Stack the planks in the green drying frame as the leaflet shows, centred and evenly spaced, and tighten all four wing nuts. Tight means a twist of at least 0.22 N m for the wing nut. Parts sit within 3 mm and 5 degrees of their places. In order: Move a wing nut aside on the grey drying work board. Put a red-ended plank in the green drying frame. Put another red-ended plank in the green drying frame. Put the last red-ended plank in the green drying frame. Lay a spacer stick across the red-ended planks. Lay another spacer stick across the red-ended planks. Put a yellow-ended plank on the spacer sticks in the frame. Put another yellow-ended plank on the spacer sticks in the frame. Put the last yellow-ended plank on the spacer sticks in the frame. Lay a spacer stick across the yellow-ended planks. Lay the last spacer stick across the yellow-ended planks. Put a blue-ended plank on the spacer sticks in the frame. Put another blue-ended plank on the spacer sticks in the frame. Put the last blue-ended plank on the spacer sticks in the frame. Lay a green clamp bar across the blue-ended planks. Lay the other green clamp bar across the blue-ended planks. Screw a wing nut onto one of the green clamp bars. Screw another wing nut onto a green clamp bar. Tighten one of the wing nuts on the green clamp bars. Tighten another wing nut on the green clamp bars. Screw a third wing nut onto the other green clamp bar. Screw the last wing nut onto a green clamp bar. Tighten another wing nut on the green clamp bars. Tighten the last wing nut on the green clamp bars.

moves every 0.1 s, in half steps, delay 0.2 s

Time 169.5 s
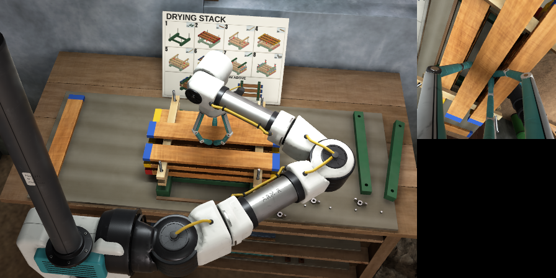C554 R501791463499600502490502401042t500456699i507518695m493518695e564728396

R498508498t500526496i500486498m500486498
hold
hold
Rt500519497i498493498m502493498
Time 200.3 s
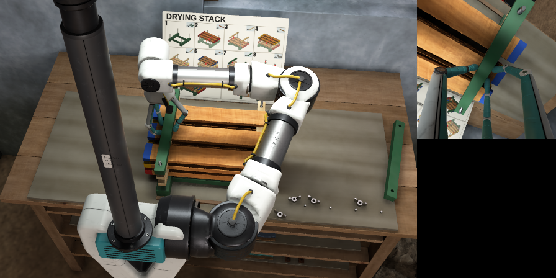C554 R464788471501600498401501512033t500470699i517511698m484512698e551719444

R563456496502502502500t500493500i512506501m488505501e559480464
R598464493500504502500t500496500
R620474492499504504500t500500501i506503501m494503501
R630484491499504504500m498501501
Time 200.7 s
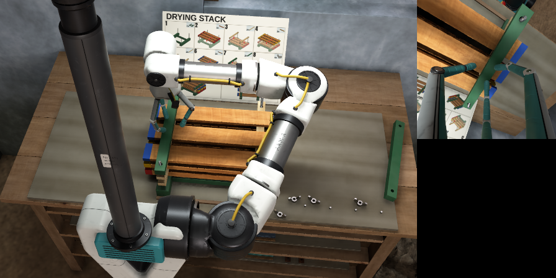C554 R471781471500600499401500512052t500464699i526516698m474516698e555717442

R634490492499504504500
R634492492500504502500e597516410
R634494492500504502500e587514407
R634494494500504502500e579518406
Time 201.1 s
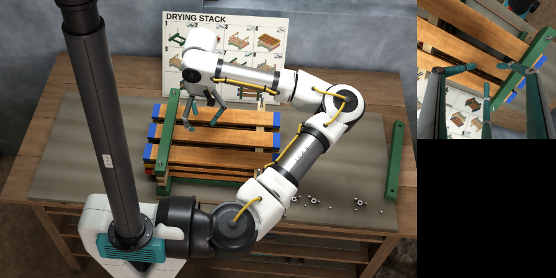C554 R494778470497600499401497515057t500465700i530518699m470517699e574718429

R634498492500504502500e571520405
R634498492500504502500
R634498492500504502500
R632496492500506502500
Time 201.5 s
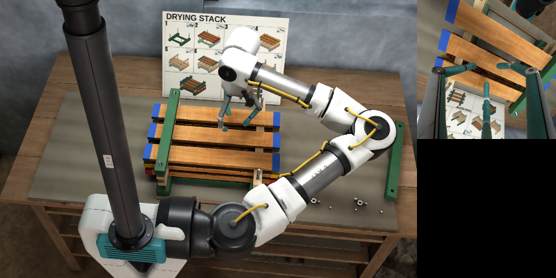C554 R519778469495600499402495517057t500465700i530518699m470517699e589721412

R632498492500506502500
R634498494500504502500
R634498494500504502500e528512425
R634498492500504502500e521508434
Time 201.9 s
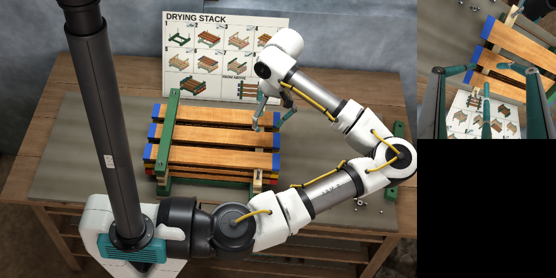C554 R543778467492600499402493520057t500465700i530518699m470517699e598725396

R634496492500506502500e519508438
R634496492e515508446
R634498492502504502500
R634498492502504502500
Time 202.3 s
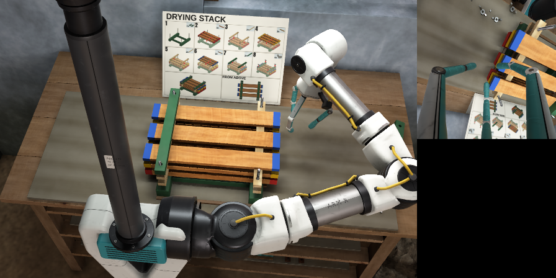C554 R567778466490599499403490523057t500465700i530518699m470517699e602726383

R634498492500504502500
R634500492500506502500
R632502494
R632508492502504500500
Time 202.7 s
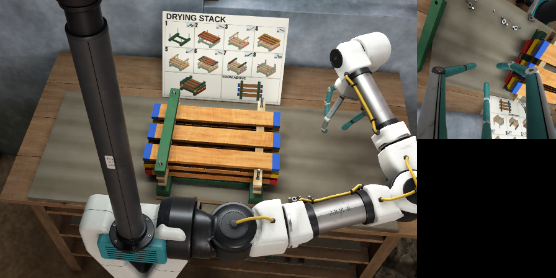C554 R591778465487599500404488525057t500465700i530518699m470517699e604728376

R632514492502504500500
R630526491502506502500
R626536493e494502529
R620550494500504500500e491500539
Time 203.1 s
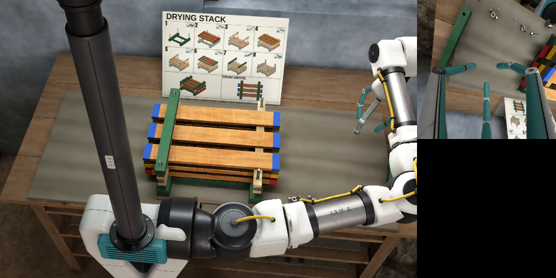C554 R615780464485599500405486528057t500465700i530518699m470517699e604729376

R612564493500504500500
R594584493502506500500
R573598494502504500500
R547598496502504500500
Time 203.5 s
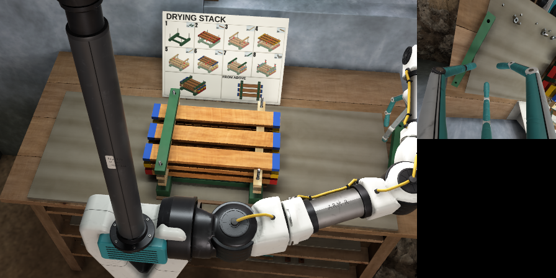C554 R637790464483599501406483531057t500465700i530518699m470517699e602729382

R527588498
R510568499
R503548496
R496524497
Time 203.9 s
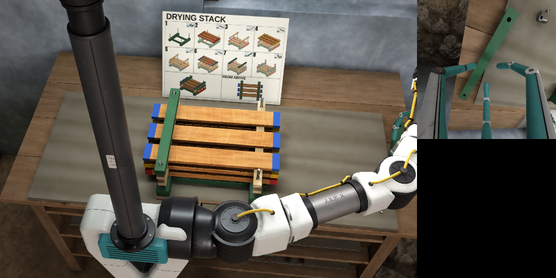C554 R646808463482598502407482532057t500465700i530518699m470517699e601734388

R494508497
hold
hold
hold
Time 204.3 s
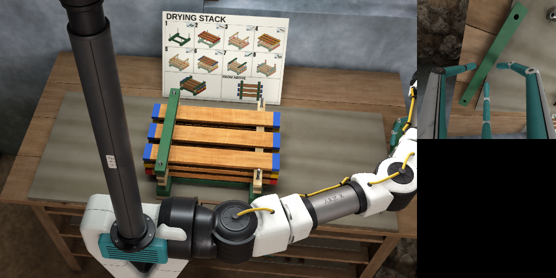C554 R646813463482598502407483532057t500465700i530518699m470517699e601736389

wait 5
R495494495
hold
hold
hold
hold
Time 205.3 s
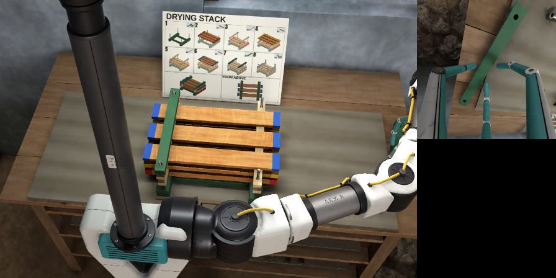C554 R646812463482598502407483532057t500465700i530518699m470517699e601736388

R494506497
R490516497
R488526496
R488526496
R490522497
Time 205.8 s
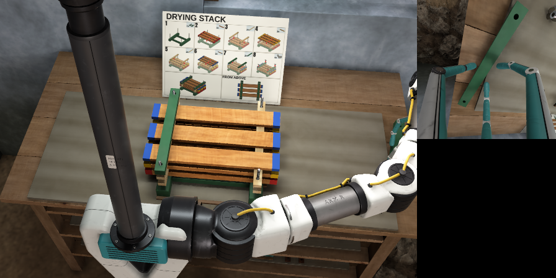C554 R645814463482598502407483532057t500465700i530518699m470517699e601736388

R492514499
hold
R494500497
hold
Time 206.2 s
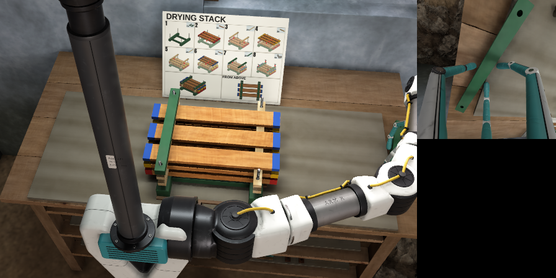C554 R644818463482598502407483533057t500465700i530518699m470517699e601738387

hold
hold
Rt500503500i499499501m502499500
Rt500509500i494496501m507496500
Rt500513500i490494500m510494500
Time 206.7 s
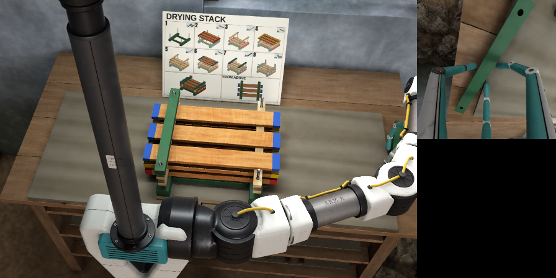C554 R644819463482598502407483533057t500465700i530518699m470517699e601738387

Rt500513500i489494500m510494500
Rt500502499i498499499m501499499
Rt500506497i496496497m505496497
Rt500510495i491492495m510491495
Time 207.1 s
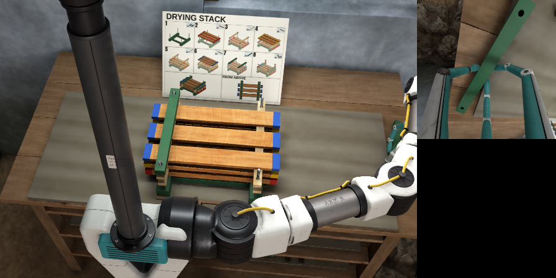C554 R644819463482598502407483533037t500474701i521514700m479514700e601738387

Rt500512496i490491496m511491496
Rt500514497i488491497m511491497
Rt500514497i492492498m507492498
Rt500513497i495492498m505492498
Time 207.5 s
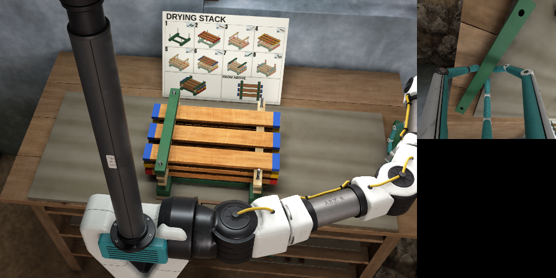C554 R644819463482598502407483532032t500474699i517512697m484512697e601738387

Ri497491498m504491498
hold
Ri498490498m503490498
R496492497
R496480497
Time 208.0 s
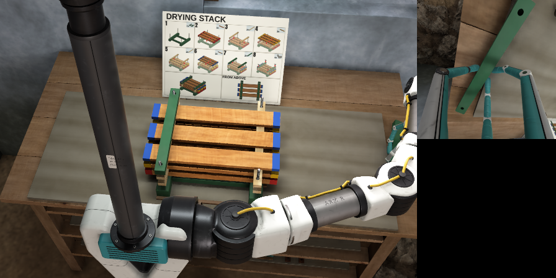C554 R644819463482598502407483532029t500474699i514512697m485512697e601738387

R494462497i499490498m502489498
R490434497e499478508
R484408498498498498500
R472386498499494496500
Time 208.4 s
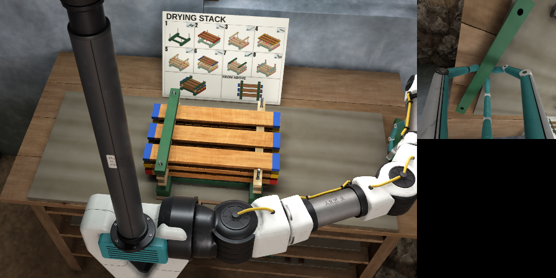C554 R644815463482598502407483533029t500473699i514511697m485511697e601737386

R458378498499494496500t500515496i500490499m501490498
R438380498499492496500
R420388497499492494500
R399402498501492494500
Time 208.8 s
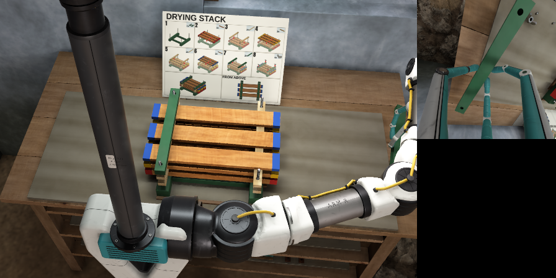C554 R639797463484599501406485530030t500473699i515511697m485511697e602732383

R385418499501494496500i501490499m500489499
R375436497499494496500
R369450498499494496500
R365464498499492496500
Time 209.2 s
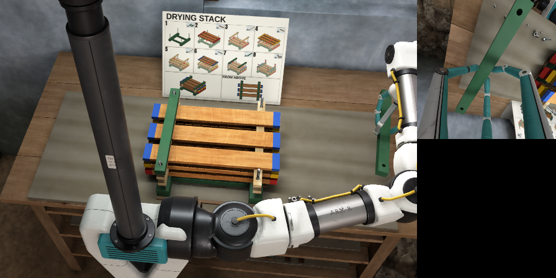C554 R622780463488599501404489526030t500473699i515510698m485511698e604729377

R363474500501492496500
R361484499500492498500
R361490499500494498500e498490514
R359494499498494498500e497484520
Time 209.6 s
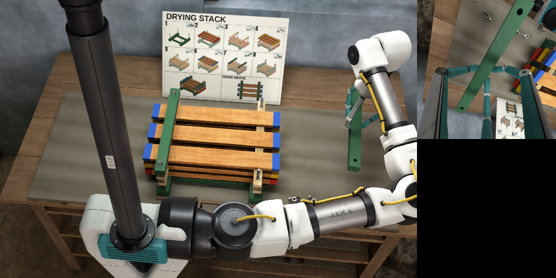C554 R599775463493600500403493522030t500473699i515510698m485511698e604728375

R361494497499492496500
R359496497501492496500
R361498499501492496500
R361498497501494496500
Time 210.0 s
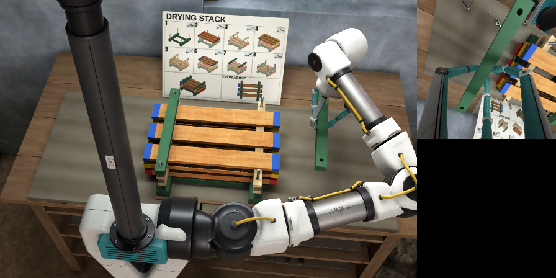C554 R575774463495600499402496517030t500473699i515510698m485511698e603726378

R361498497501494496500
R369498498501494496500
R379500498501494496500e473484565
R397500498500494498500e477484553
